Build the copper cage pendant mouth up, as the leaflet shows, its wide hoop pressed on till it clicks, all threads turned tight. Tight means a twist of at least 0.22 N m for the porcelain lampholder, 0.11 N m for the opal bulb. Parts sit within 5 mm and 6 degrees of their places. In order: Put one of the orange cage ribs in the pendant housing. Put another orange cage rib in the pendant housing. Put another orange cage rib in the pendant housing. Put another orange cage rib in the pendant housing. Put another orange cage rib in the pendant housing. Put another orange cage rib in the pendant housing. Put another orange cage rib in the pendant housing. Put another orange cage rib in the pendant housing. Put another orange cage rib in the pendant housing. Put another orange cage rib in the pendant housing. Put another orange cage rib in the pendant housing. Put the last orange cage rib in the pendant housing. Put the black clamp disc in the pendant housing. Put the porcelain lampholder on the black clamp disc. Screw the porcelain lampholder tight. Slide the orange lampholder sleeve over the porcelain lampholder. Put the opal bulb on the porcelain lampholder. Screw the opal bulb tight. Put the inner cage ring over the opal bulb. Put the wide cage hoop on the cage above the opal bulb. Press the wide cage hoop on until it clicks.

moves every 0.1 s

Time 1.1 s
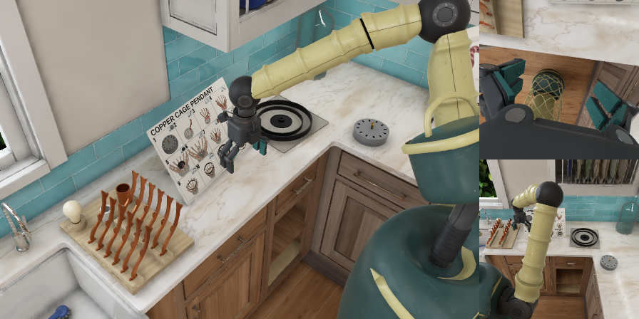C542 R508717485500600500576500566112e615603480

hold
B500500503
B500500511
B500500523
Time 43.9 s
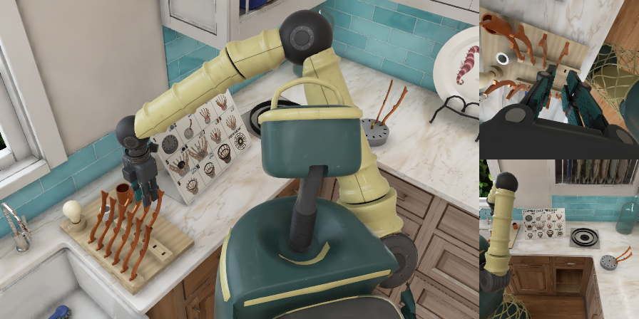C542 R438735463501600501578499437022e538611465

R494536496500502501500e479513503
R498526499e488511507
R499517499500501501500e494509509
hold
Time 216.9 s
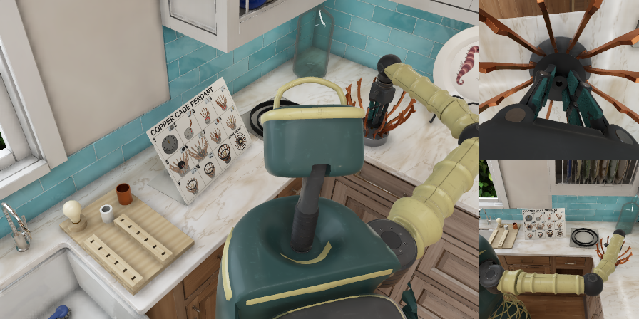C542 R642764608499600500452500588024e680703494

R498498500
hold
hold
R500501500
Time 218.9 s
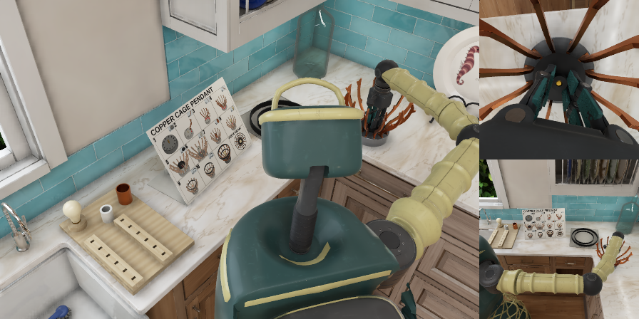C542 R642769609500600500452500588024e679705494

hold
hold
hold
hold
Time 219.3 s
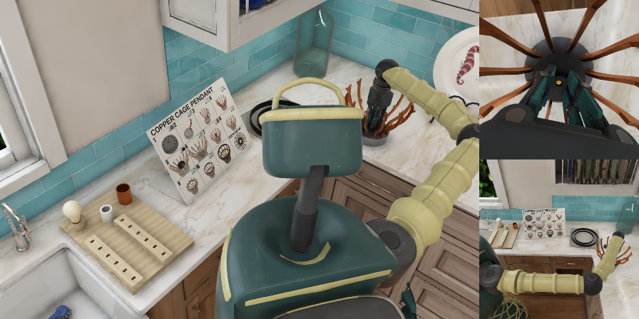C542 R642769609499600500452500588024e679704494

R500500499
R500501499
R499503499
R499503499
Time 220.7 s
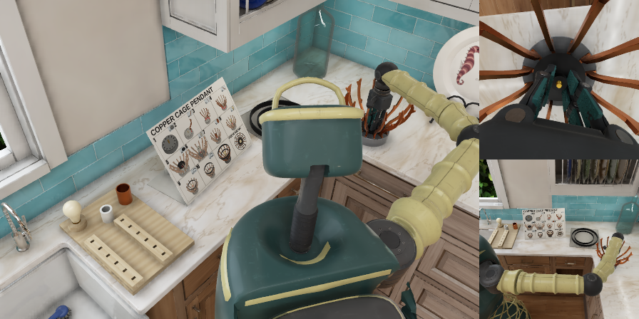C542 R642772609499600500452500588024e680705494

hold
hold
hold
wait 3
R498499500
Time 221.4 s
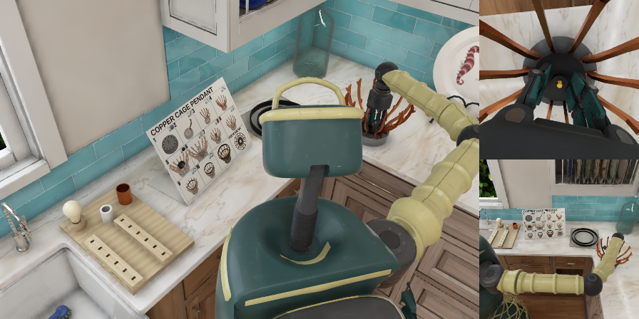C542 R642772609499600500452500588040e680705494

hold
R498499499
hold
hold
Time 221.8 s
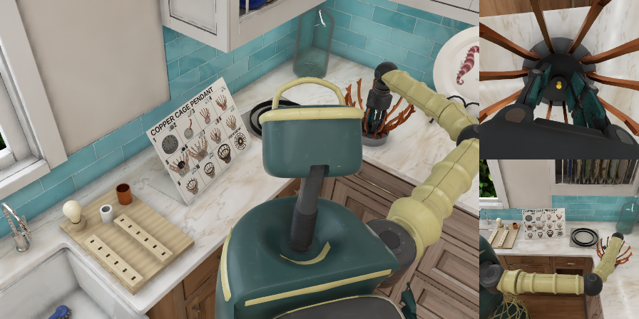C542 R641772608499600500452500588040e680705494

R498493499
R496484499
R493471498
R489459496e499488500
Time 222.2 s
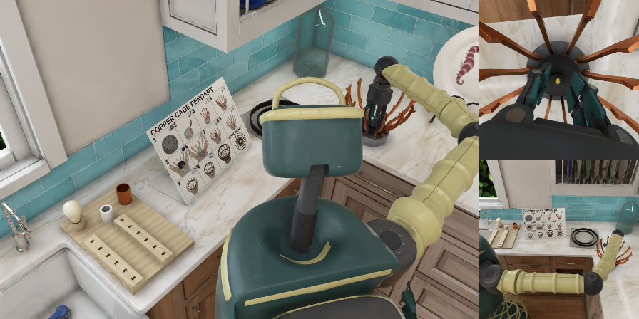C542 R640763608499600500452499588040e680702494

R483448493500499500500e499488500
R477443491500499500522
R470445487500498500500
R462449483499498500500
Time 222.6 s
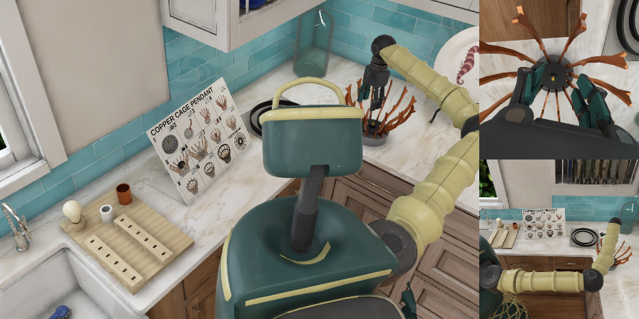C542 R629740603499600501450499587062e679695493

R455458478499498500500e495486502
R449465475499497500500e494488503
R446474472499496500500e493491505
R444479471499496500500e492489505
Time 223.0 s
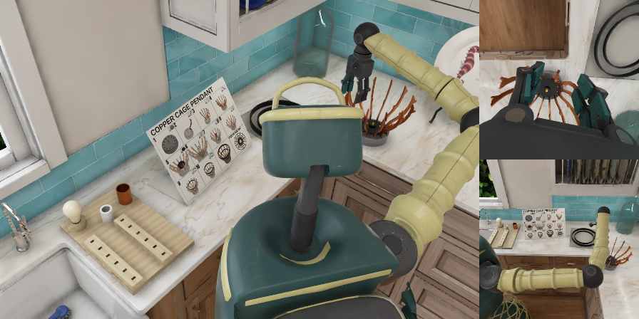C542 R611727593500600500447499585062e677690494

R442487469499496500500e491491506
R442491468499497500500e490492507
R442495467499497501500e488495510
R441497467499496501500e486494511
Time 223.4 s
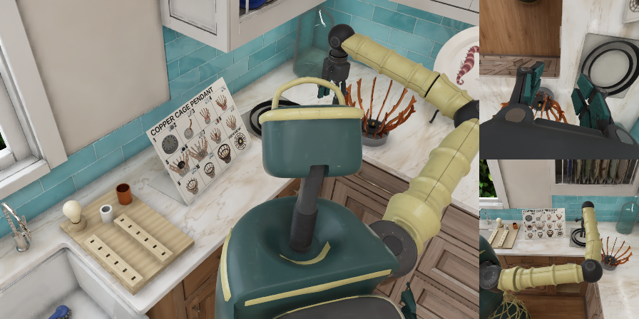C542 R587722579500600500442500582062e673686497

R441501467500496501500e483493513
R441502467500496500500e481493514
R442504467499496500500e478494516
R442505467499496501500e475494517
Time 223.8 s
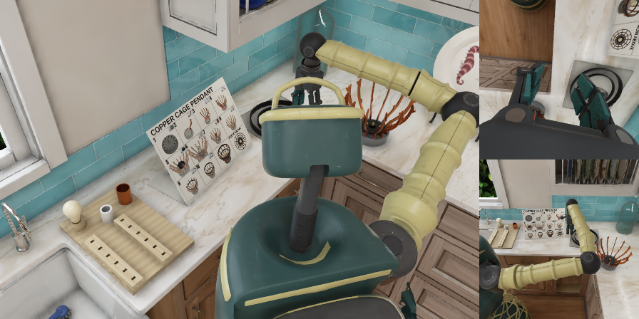C542 R559723563500600501437500578062e664683503

R441506467499496501500e472493518
R441506467499496501500e469493519
R441507467500496501500e467493519
R442508467500496501500e464493519
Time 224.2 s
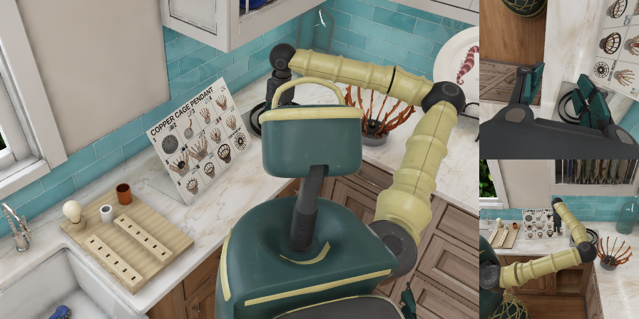C542 R538725550500600501433499574062e651679511

R442508467499496500500e459494520
R442509467499496500500e457494519
R442510468500496501500e455495518
R442510468500496501500e453496517
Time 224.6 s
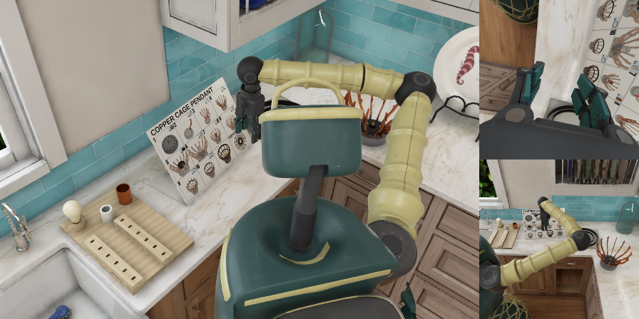C542 R510729534500600501428500570062e632676518

R443510468500496501500e449497516
R442511469500496501500e447497514
R442511470500496501500e445498512
R442511470500496500500e443499510
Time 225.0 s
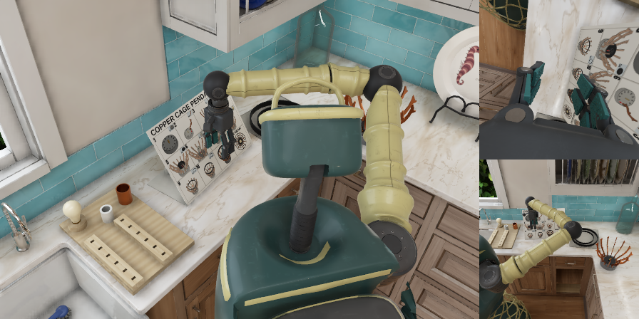C542 R486734520500600500424500565062e609675524

R442512470500496501500e442500507
R442513470500497501500e442502505
R442513472500497501500e440503502
R441513473500496501500e439503499
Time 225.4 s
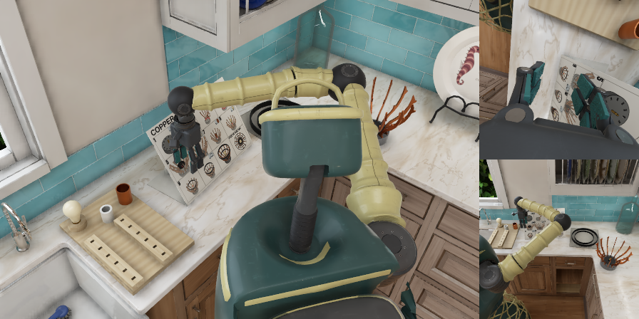C542 R461739507500600500421500561062e583675526

R440514474500496501500e439507497
R440515475500496501500e438509494
R440517477500497501500e439510491
R440518479500497501500e439510487
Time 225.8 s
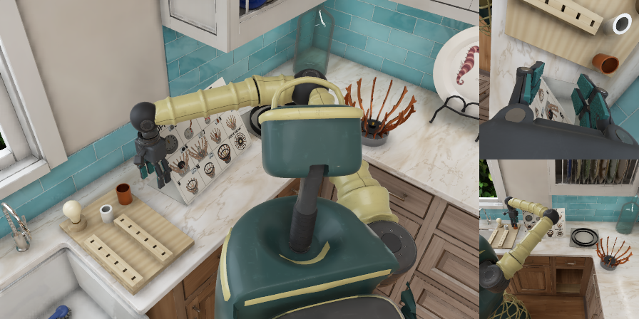C542 R439745497500600500418500557062e556678522

R440518481500496501500e439512484
R440518482501496501500e441515482
R442519484501497501500e444516480
R446520486501497501500e449517479
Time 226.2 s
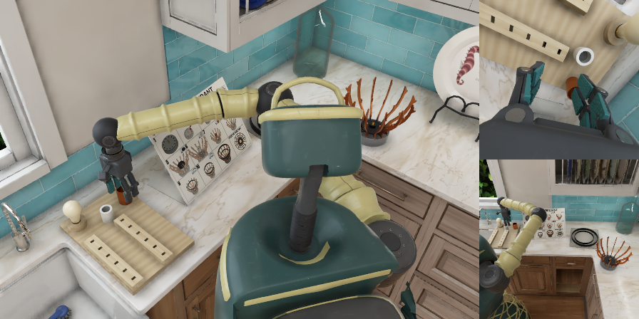C542 R410754487501600500415501553062e530684514

R455518489e457515480
R466516492500498501500e469513484
R479514496e481510490
R490511499e491507496
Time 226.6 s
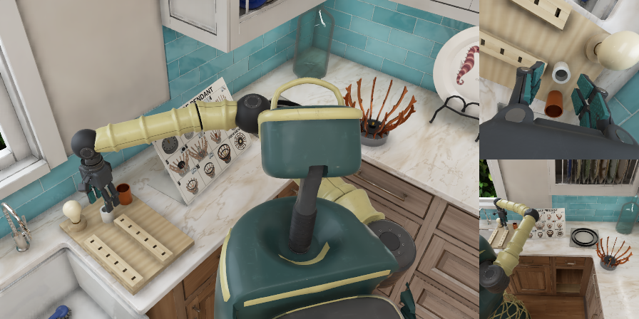C542 R398761484501600499414501550062e515690506

R497507501e499504500
Re501502501
hold
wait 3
R500500501
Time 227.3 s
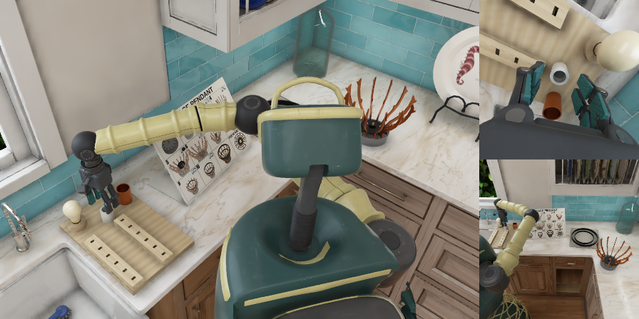C542 R397762484500600500414500550062e515691506

hold
hold
hold
R500504500
R500508500
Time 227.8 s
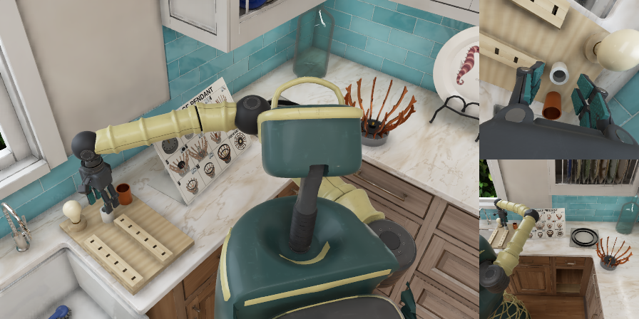C542 R397763484500600500414500550062e515691506

R500514501
R500518501
R500519500e499511501
R500517500e498512501
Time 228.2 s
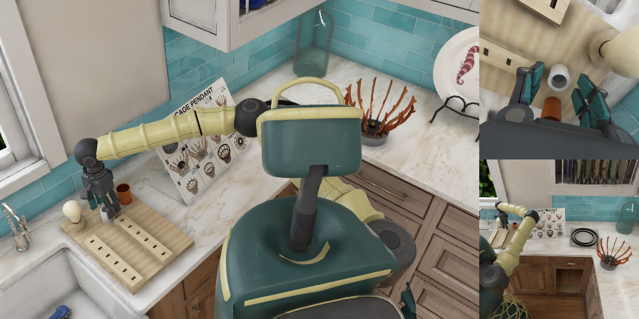C542 R397770484500600500414500550062e514695507

R500513500e500509501
R500508500
hold
hold
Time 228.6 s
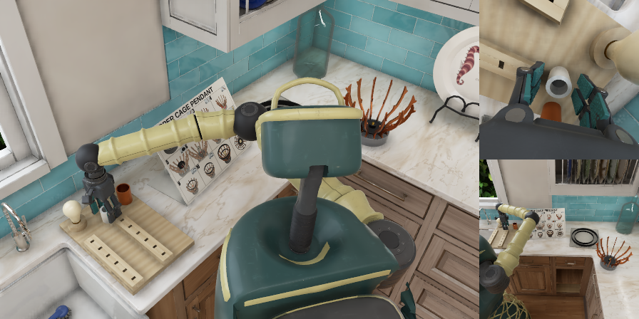C542 R397774484500600500414500550062e514697507

R500500500500500500460
R500500500500500500460
R500500500500500500460
R500501500501500500460
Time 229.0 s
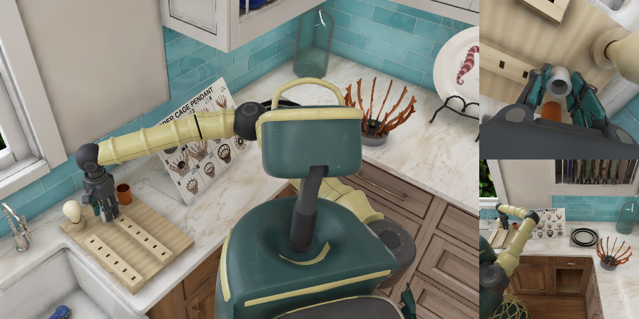C542 R397774484500600500414500550037e514697507

R500501500501500500490
R500501500500500500490
R500501500500500500490
hold
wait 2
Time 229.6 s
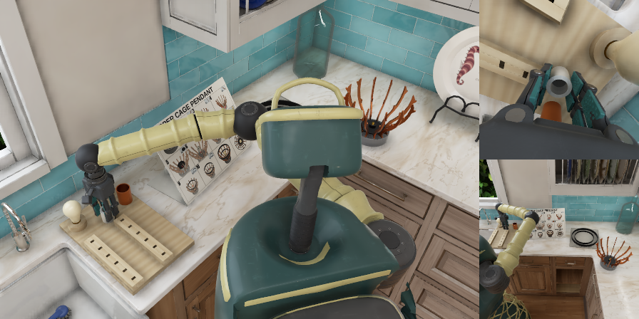C542 R397774484500600500414500550036e514697507

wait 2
R500496500
R500490500
R500479500e503490500
R500471499e504488500
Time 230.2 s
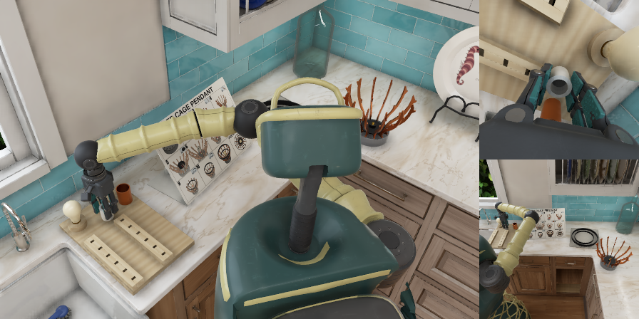C542 R397769484500600500414500550036e514694507

R500469500e503486499
R500473500e501487498
R500480500
R500488499
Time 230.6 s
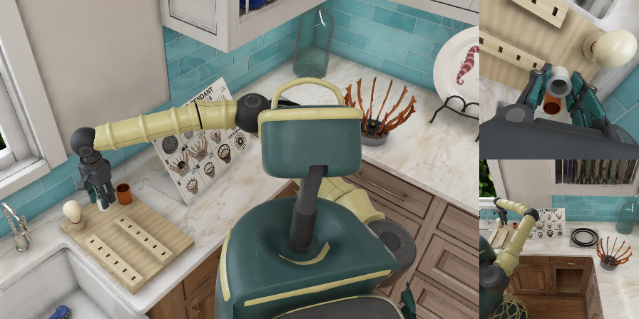C542 R397758484500600500414500550036e515689506

R500493500
hold
hold
hold
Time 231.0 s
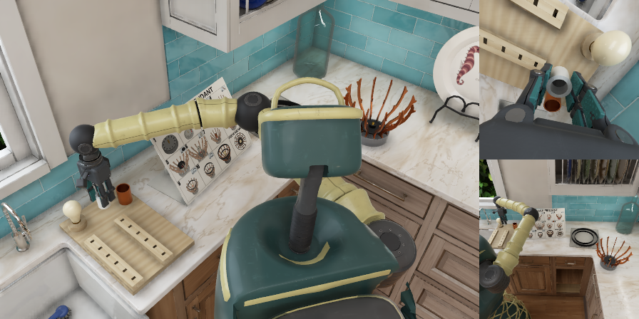C542 R397756484500600500414500550036e515688506

R506498501
R514495503
R526491508499499501500e526494515
R537488512499499500500e537495520
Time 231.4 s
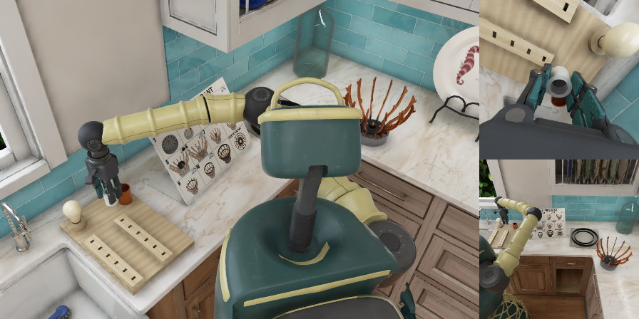C542 R405754487499600500413499550036e521686509

R548485515499498500500e545491522
R556484517500498499500e553487522
R559483519500498499500e557486520
R560483521499498499500e559489518
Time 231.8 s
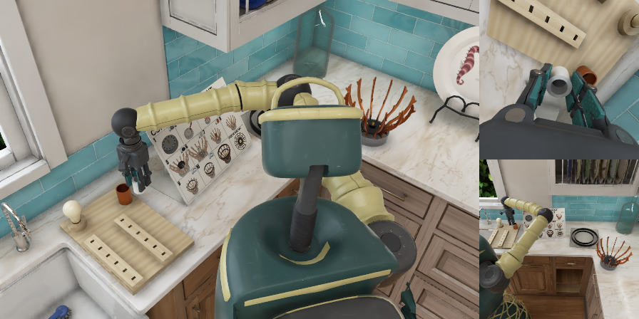C542 R428747495499600501412498547036e543681519

R559483522499498499500e559491515
R559484523499498499500e559493512
R559484523500497499500e560494509
R559484523500497499500e560495506
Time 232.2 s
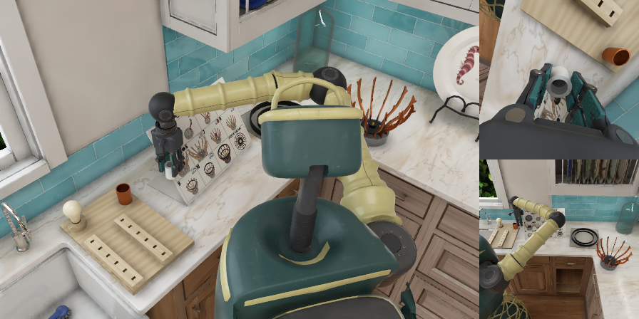C542 R453740505499600501410498544036e570678525

R559485524499498499500e560495503
R559486525499498499500e560498501
R558486525500497499500e559500498
R558487525500497499500e558500495
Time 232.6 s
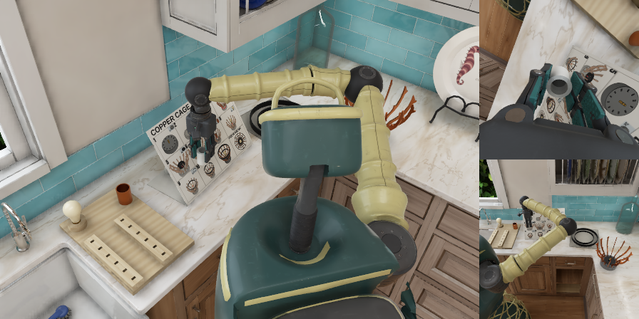C542 R478734517499600501408499540036e596677526

R558487526500498499500e558500492
R558486526500498499500e557501490
R558487526499497499500e555504488
R558487527499497499500e554503485
